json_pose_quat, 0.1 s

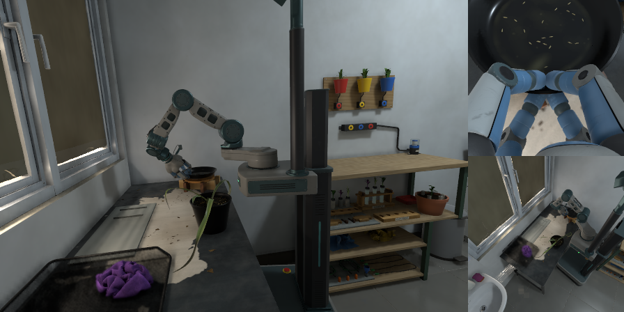R 470 -205 98, -41 -58 -71, -29 82 -49, 5, tips 0 -12 156, 11 0 157, 0 12 157, -11 0 156. Base. Camera 161 1067 424, 3 -98 -18, -100 -2 -5
{"arm": {"position": [0.470, -0.205, 0.098], "rotation": [0.248, 0.081, -0.921, 0.291], "gripper": 0.005, "thumb": [0.000, -0.012, 0.156], "index": [0.011, 0.000, 0.157], "middle": [0.000, 0.012, 0.157], "ring": [-0.011, 0.000, 0.156]}, "base": [0.000, 0.000, 0.000]}

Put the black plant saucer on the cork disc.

{"arm": {"position": [0.469, -0.203, 0.091], "rotation": [0.248, 0.082, -0.920, 0.291], "gripper": 0.000, "thumb": [0.000, 0.000, 0.149], "index": [-0.011, 0.000, 0.143], "middle": [0.000, -0.010, 0.143], "ring": [0.009, 0.000, 0.144]}}
